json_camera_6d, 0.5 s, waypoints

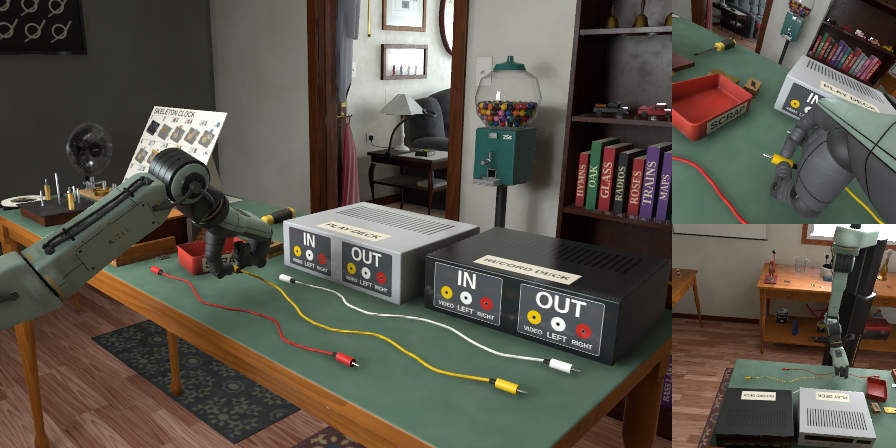R -180 89 1091, -11 87 48, 71 -27 65, 0, tips 23 42 128, 25 67 131, 8 54 76, -14 51 68. Base. Camera 405, -1 -97 -26
{"arm": {"position": [-0.180, 0.089, 1.091], "rotation": [-0.693, -0.410, 0.593, 0.713, -0.269, 0.647], "gripper": 0.000, "thumb": [0.023, 0.042, 0.128], "index": [0.025, 0.067, 0.131], "middle": [0.008, 0.054, 0.076], "ring": [-0.014, 0.051, 0.068]}, "base": [0.000, 0.000, 0.000]}

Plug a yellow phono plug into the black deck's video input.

{"arm": {"position": [-0.181, -0.039, 1.067], "rotation": [-0.662, -0.632, 0.402, 0.716, -0.376, 0.588], "gripper": 0.000, "thumb": [0.024, 0.053, 0.124], "index": [0.026, 0.058, 0.126], "middle": [0.008, 0.054, 0.076], "ring": [-0.014, 0.052, 0.068]}, "base": [0.001, 0.000, 0.000]}
